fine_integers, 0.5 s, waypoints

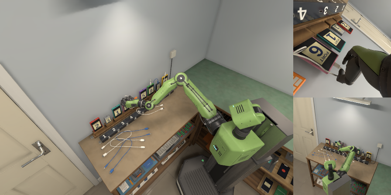R 588 -570 194, 32 -95 0, 95 32 -3, 9, tips 18 29 107, 18 64 108, 6 43 74, -10 40 66. Base. Camera 642 277 1041, -18 -67 -72, -96 29 -3
58786,-57026,19404,9489,13620,-9880,925,1790,2940,10659,1762,6425,10808,617,4305,7444,-1001,4035,6612,0,0,0

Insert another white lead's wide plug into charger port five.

53690,-50191,23588,9266,12856,-9532,903,1795,2927,10679,1810,6453,10818,614,4320,7471,-999,4111,6570,-4,0,-2
